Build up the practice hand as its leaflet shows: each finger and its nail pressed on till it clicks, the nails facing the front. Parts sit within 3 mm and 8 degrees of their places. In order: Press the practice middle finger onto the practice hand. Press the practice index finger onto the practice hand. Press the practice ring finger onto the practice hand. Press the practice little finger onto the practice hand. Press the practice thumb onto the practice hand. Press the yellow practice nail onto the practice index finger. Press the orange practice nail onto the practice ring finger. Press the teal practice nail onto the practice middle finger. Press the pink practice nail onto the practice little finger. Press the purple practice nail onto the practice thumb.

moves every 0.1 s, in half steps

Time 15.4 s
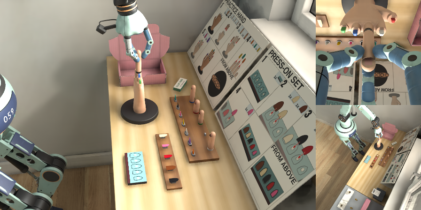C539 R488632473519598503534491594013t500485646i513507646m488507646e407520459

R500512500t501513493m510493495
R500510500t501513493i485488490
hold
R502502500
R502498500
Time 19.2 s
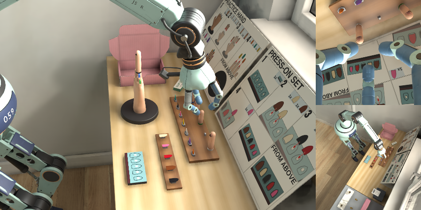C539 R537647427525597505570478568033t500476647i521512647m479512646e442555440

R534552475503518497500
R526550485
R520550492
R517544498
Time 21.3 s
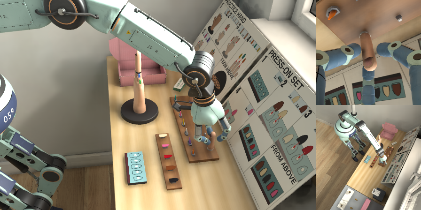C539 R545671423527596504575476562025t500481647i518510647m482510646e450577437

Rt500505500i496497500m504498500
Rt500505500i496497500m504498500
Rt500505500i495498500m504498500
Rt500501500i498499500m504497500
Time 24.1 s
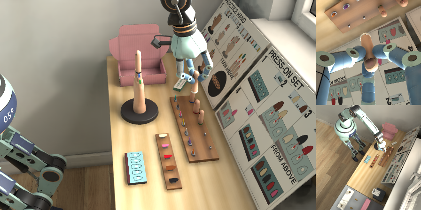C539 R528626439525597506572477566012t500487646i513507646m487507645e432540446

R441432554501496504500
R440436556501496504500
R437442560501494504500
R438454558
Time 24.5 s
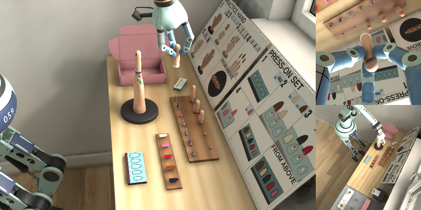C539 R514613452524597507570478568012t500487646i513507646m487507645e419527451

R441468554502498502500
R443478553i484490490m515495492
R443486553
R443492553
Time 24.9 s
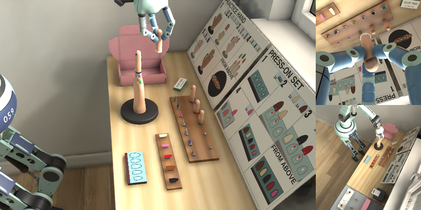C539 R501609464523597508570478568012t500487646i513507646m488508645e407520455

R443496555
R443498555
R443504551
R456518541
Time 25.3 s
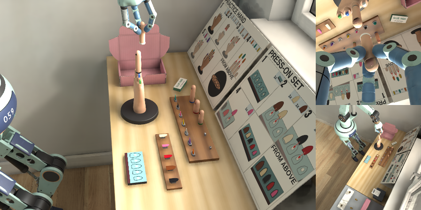C539 R489610475523597508570478568012t500487646i513507646m488508645e397515457

R472534526
R485548513
R495554505
R500554500
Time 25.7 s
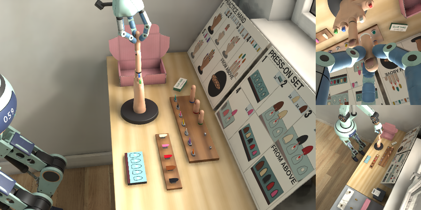C539 R486620478523597508570478568012t500487646i513507646m488508645e399515458

R500548500
R500528500
R498510500
hold
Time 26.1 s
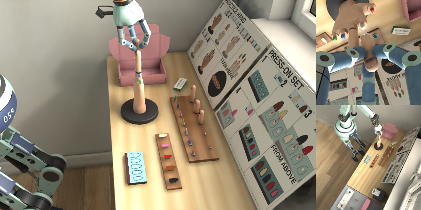C539 R486626478523597508570478568012t500487646i514507646m488508645e402517458

hold
R502514500
R500530500
R500532500
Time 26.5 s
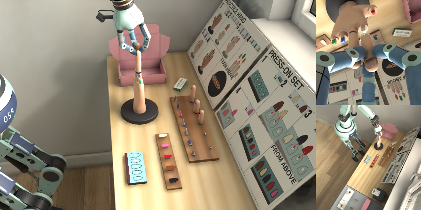C539 R486630478523597508570478568012t500487646i514507646m488508645e403518459

R500524500
hold
R500504500
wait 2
R498502500
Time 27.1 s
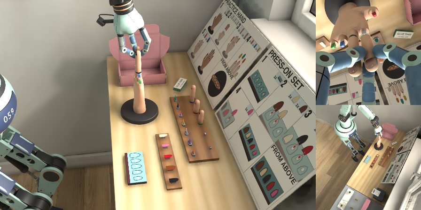C539 R486632478523597508570478568012t500487646i514507646m488508645e405519459

R498504500
R500506500m514494493
R500510500
R500514500
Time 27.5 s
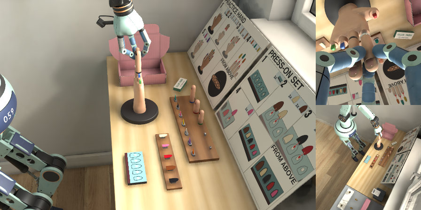C539 R486633478523597508570478568012t500487646i514507646m488508645e406519459

R500514500
R500512500
R500510498
hold
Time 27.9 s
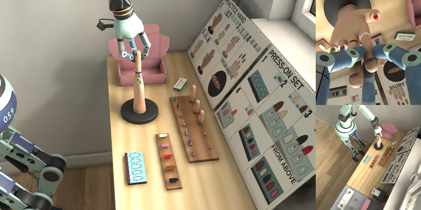C539 R486636478523597508570478568012t500488646i513507646m487508646e407520459

R500504500
R500500500
R500496500
R500496500
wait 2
R500498500
R500500500t501508496i487493493m511495495
Rt500503499i495498498m504498499
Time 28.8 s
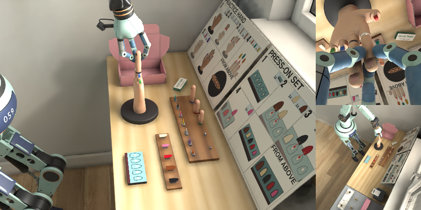C539 R486636478523597508570478568012t500487646i514507646m488508646e407520459

Rt500499500i501501500m499501500
Rt500497500i503501500m497502500
Rt500495500i504502500m496503500
Rt500490500i507504500m492505500
Ri505504500m494503500
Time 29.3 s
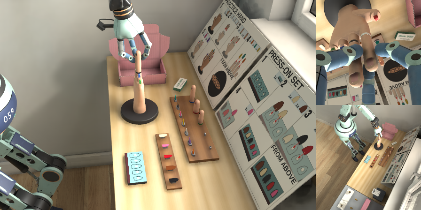C539 R486636478523597508570478568023t500482646i518509646m483510646e407520459

hold
R500496500i501501500
R500474500
R502448500
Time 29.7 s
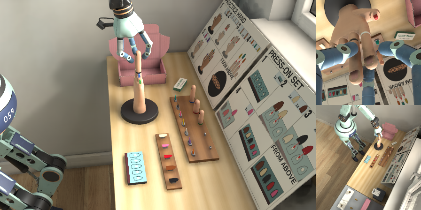C539 R486633478523597508570478568033t500476646i521512646m479512646e406519459

R504432501
R514430501
R550454505
R586484509
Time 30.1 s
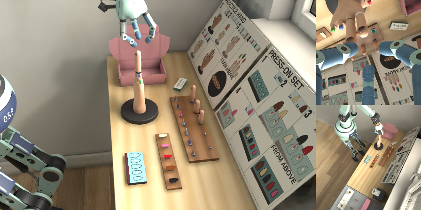C539 R491620478523597508570478568033t500476646i521512646m479512646e403517458

R602514511
R598530510498498500500
R572530506495486497500
R546526504493472494500
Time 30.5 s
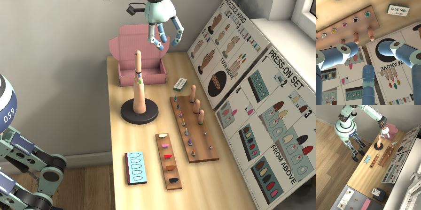C539 R509624480522597508569479570033t500476646i521512646m479512646e419528461

R532528503491466494500
R530530503491464494500
R530532505491464494500
R528536502489464495500
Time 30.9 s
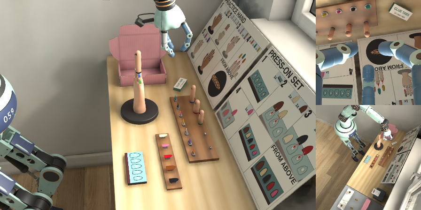C539 R518630481524597507545483588033t500476646i521512646m479512646e426534462

R528538502489464495500
R528540504491466496500
R528544504491466496500
R528542502489464493500
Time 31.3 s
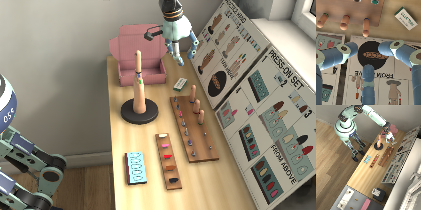C539 R523638481524597506523489597033t500476646i521512646m479512646e432541464

R526540502489464493500
R522538501491466496500
R520534502491466496500
R518532502491470496500
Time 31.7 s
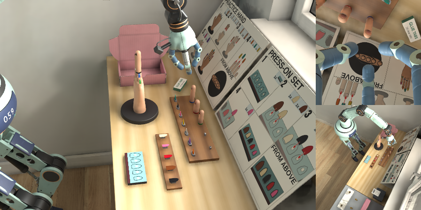C539 R529648481526596505492497600033t500476646i521512646m479512646e437548465

R520540502495482497500
R520548502
R520552502
R516546502500500500500
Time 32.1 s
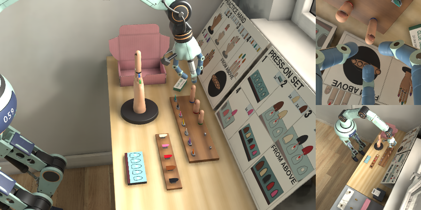C539 R534657482527596504484500599033t500476646i521512646m479512646e442555466

R508528502
hold
hold
hold
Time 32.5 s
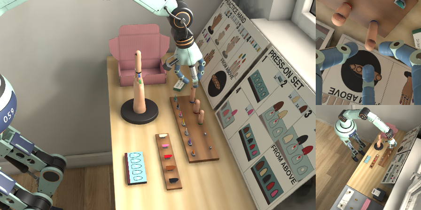C539 R535661482527596504484500599033t500476646i521512646m479512646e444558466

R504512501
R506524501
R504532501
R500532500
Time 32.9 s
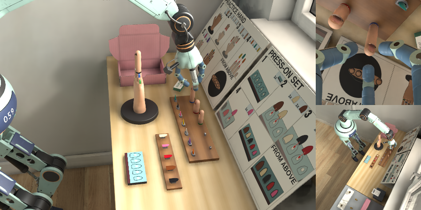C539 R536665482527596504484500599033t500476646i521512646m479512646e445561467

R500532500
R500528500
R500516500
hold
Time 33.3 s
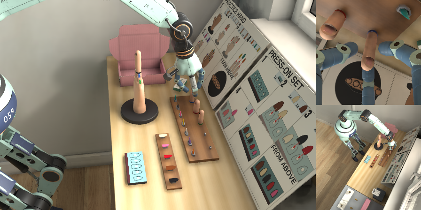C539 R536671482527596504484500599033t500476646i521512646m479512646e447565467

hold
Rt500504500i496498500m503498500
hold
Rt500504500i496498500
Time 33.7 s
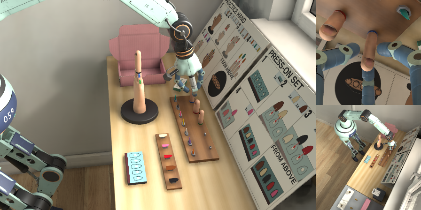C539 R536671482527596504484500599027t500479646i518510646m481511646e447564467

Rt500504500i496498500m503498500
Rt500504500i496498500m503498500
Rt500504500i496498500m503498500
Rt500504500i496498500m503498500
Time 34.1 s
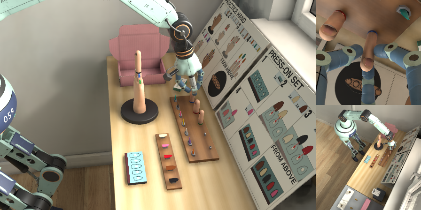C539 R536671482527596504484500599018t500483646i514508647m484509646e447564467

Rt500504500i496497500m503498500
Rt500504500i496497500m503498500
Rt500501500i498499499m501500500
Rt500505497i493496495m507496496
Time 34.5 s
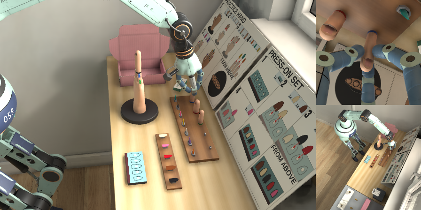C539 R536671482527596504484500599015t500485647i513508647m485508647e447564467

Rt500510495i487492492m513493493
R500498500t500513493i484490489m516491490
R500488500t500512494i484491491m515491492
R500474500
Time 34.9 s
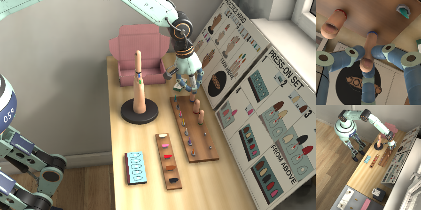C539 R535669482527596504484500599012t500486646i512507646m487508646e446564467

R502460500t500509495i487493493m511493494
R502448500t500508496i490494494m509494495
R500434500
R500422500
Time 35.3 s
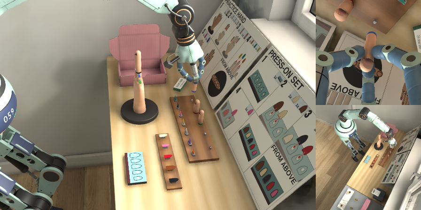C539 R536657482527596504484500599013t500486646i512507646m487508646e444558466

R500426500t500508496m509494495
R500440500
R500466500
hold
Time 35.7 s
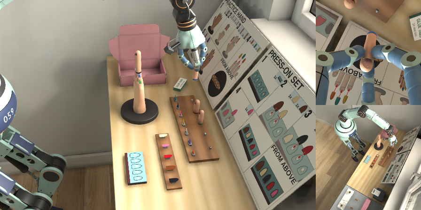C539 R535646482527596504484500599013t500486646i512507646m487507646e440552466

hold
R502500500
hold
R498496500
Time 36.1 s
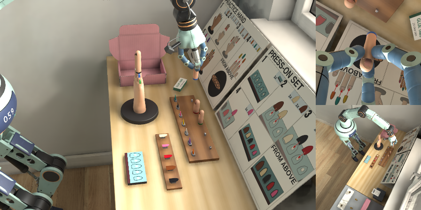C539 R536646482527596504484500599013t500486646i512507646m487507646e440552466

R484474496500502500500
R469448491500504500500
R454426486500504502500t500509496i489494494m509493495
R447410482498504502500
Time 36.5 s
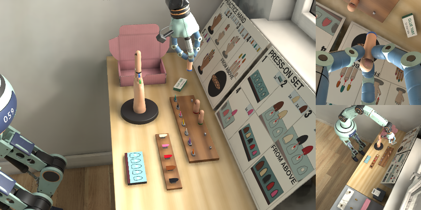C539 R528633480527596503487500599013t500486646i512507646m487507646e434543464

R443406479498506502500t500510495i487494493m511492493
R441408481499506504500t500512494i486493492m513492492
R435418477499506504500i485492492m513491492
R430432476
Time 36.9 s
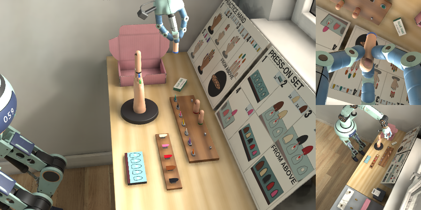C539 R514615476526596502491501600012t500486646i512507646m487507645e420528461

R426448475500502502500
R424464475
R424480473
R424494473
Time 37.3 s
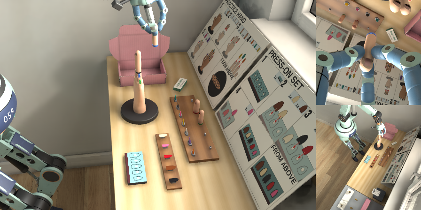C539 R498608470526596502492501600012t500486646i511507646m487507645e403518458

R431512476
R448528484
R471546491t500510495i488493493m511493494
R491556496t500508496i491495495m508494496
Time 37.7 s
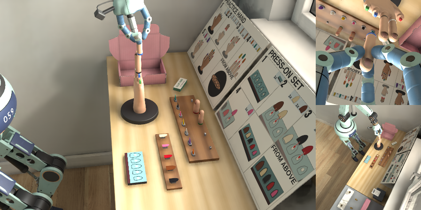C539 R488614467526597502492501600012t500486646i511507646m487507645e396514456

R500558498
R500550500
R500532500m509494495
hold
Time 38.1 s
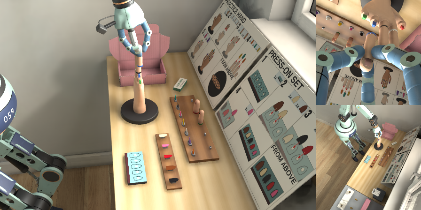C539 R488624467525597501492501600013t500486646i512507646m486507646e401516456

hold
hold
R498516500
R496530499
R496532499
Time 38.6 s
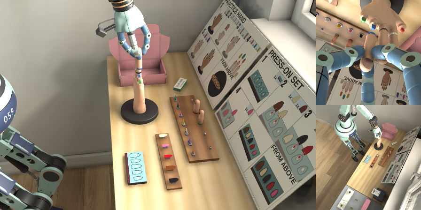C539 R488628467525597501492501600013t500486646i512507646m486507646e402517457

R498526502
R498514502
hold
hold
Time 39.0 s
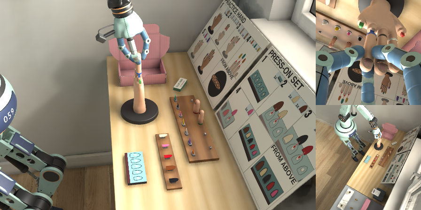C539 R488631467525597501492501600013t500486646i512507646m486507646e404518457

hold
R502502498
R502504498
R502508498
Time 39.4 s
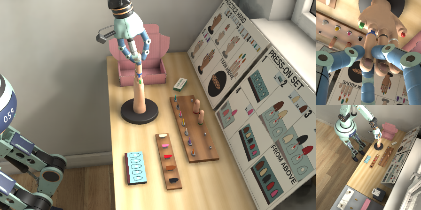C539 R488632467525597501492501600013t500486646i512507646m486507646e404518457

R502510500
R502512500
R502514500
R500514500
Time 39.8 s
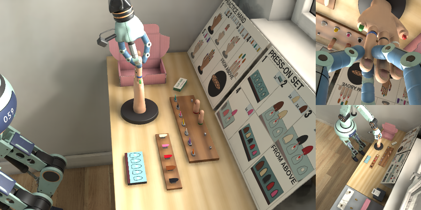C539 R488635467525597501492501600013t500486646i512507646m486507646e406519457

R500510500
R500506500t500509495i490493494
Rt500510495i489492493m511493494
R500500500t500512494i487491492m513492492
R500496500i486491492m513491492
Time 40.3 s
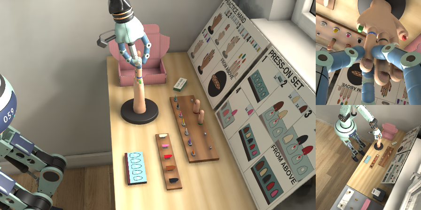C539 R488635467525597501492501600012t500486646i512506646m487507646e406519457

Rt500510495i489493493m511493493
Rt500509496i490493495m509494495
Rt500510495i488492493m511493494
Rt500512494i487492492m512492493
Ri486491491m513491492
hold
R500500500t500509495i489493494m510493494
Rt500503498i496498498m503498498
Rt500499500i501501500m499501500
Rt500497500i503502500m497502500
Rt500495500i504502500m496502500
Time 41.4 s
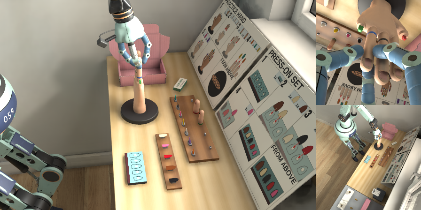C539 R488635467525597501492501600017t500483646i514508646m485509646e406519457

Rt500491500i509505500m492504500
Rt500493501m495503501
Ri505503501
R500496500i502501500
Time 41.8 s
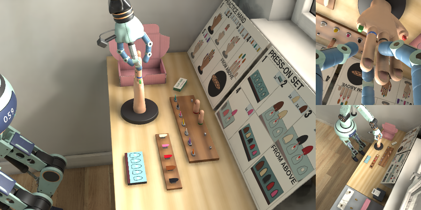C539 R488635467525597501492501600033t500476647i521512647m479512646e406519457

R500476500
R502452500
R504436499
R513434495
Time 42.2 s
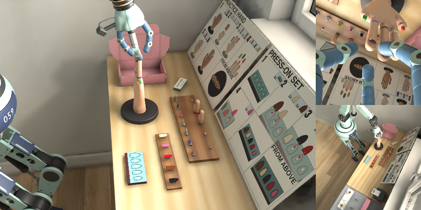C539 R489626467526597501492501600033t500476647i521512646m479512647e402517457

R546456488
R578484481
R594510476
R592524472
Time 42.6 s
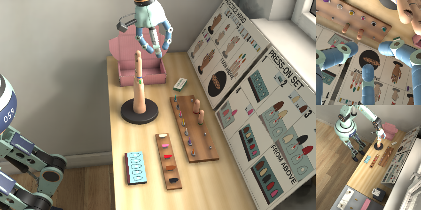C539 R505621462525597501491501600033t500476647i521512646m479512647e410521456

R586540474500498498500
R579556477501496496500
R570572479501496496500
R562580479501496496500
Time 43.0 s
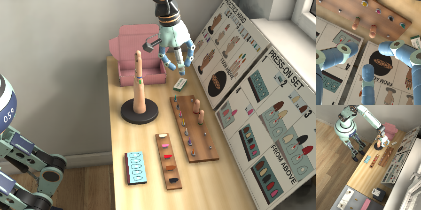C539 R522634457525597503489500599033t500476647i521512646m479512647e427534455

R557584482501494496500
R553584483
R547578484501496496500
R541572489
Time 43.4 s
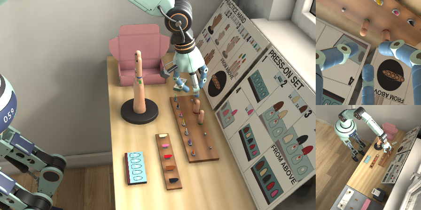C539 R533651453526596504485500599033t500476647i521512646m479512647e439549453

R532562493500498498500
R523556497
R516550500
R514544501
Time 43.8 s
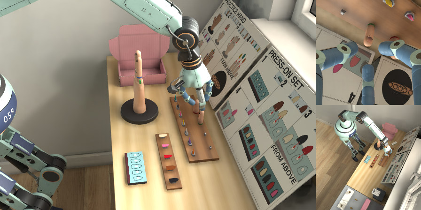C539 R538663453527596505485500599033t500476647i521512646m479512647e445560452

R508528500
R502510500
hold
hold
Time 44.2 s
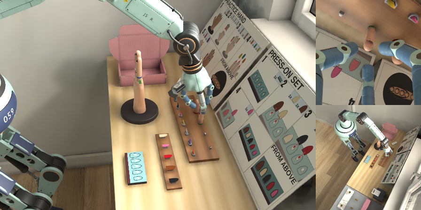C539 R539665453527596505485500599033t500476647i521512646m479512647e447563452

R504512501
R508524500
R508530500
R504530501
